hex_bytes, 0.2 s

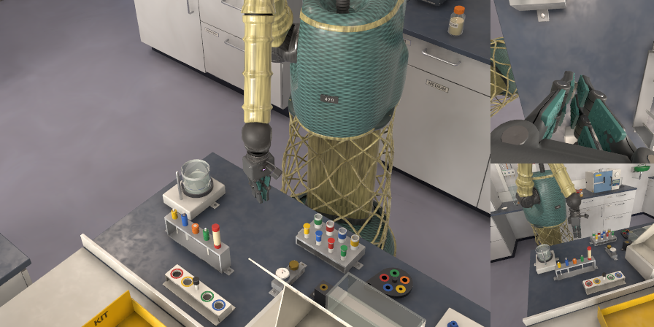R -20 1415 1445, 1 100 0, -88 1 -48, 8. Base. Camera 1556, -3 67 74, 100 5 0

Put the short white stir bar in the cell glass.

5F28FD7AE8017FD71FFFF800800800
